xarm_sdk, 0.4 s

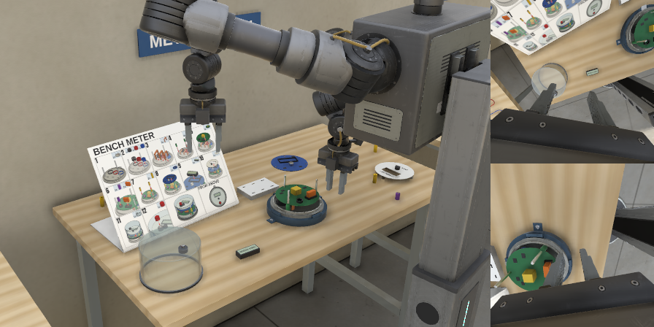R 284 -57 99, 0 0 -100, -100 -9 0, 30. L 430 342 317, 0 0 -100, -71 -71 0, 60. Base. Camera -520 1221 893, 61 -66 -43, -73 -68 1
right.set_servo_cartesian([284.0, -57.0, 99.4, -180.0, -0.3, -84.6])
right.set_gripper_position(229)
left.set_servo_cartesian([430.3, 341.8, 317.2, -179.9, -0.1, -45.0])
left.set_gripper_position(464)
base.move(0.0, 0.0, 0.0)

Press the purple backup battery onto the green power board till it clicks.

right.set_servo_cartesian([246.7, -150.8, 83.3, -180.2, -0.1, -58.8])
left.set_servo_cartesian([430.8, 340.3, 317.2, -179.8, 0.0, -45.0])
